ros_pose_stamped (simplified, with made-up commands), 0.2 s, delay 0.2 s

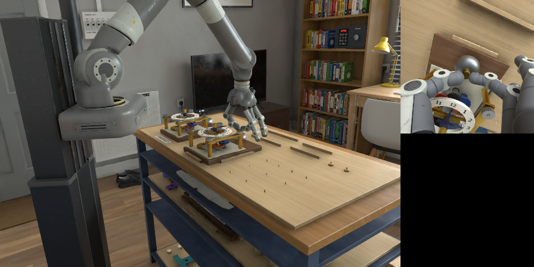R 509 293 85, -4 8 -100, 76 -65 -8, 8, tips 0 -18 158, 30 95 176, 0 13 159, -30 101 174. Base. Camera 357 -942 461, -1 95 -30, 100 -1 -5
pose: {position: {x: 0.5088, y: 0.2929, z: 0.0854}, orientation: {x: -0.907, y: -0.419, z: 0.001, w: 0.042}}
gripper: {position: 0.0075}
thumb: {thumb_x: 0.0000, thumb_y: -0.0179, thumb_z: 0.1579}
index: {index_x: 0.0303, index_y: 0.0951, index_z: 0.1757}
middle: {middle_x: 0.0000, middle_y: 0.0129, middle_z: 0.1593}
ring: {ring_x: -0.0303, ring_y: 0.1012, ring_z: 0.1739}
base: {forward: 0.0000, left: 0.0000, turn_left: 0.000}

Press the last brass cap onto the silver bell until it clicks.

pose: {position: {x: 0.5091, y: 0.2929, z: 0.0697}, orientation: {x: -0.907, y: -0.419, z: 0.003, w: 0.041}}
gripper: {position: 0.0000}
thumb: {thumb_x: 0.0000, thumb_y: -0.0099, thumb_z: 0.1543}
index: {index_x: 0.0303, index_y: 0.0957, index_z: 0.1755}
middle: {middle_x: 0.0000, middle_y: 0.0022, middle_z: 0.1546}
ring: {ring_x: -0.0303, ring_y: 0.1009, ring_z: 0.1741}
base: {forward: -0.0001, left: 0.0000, turn_left: 0.000}
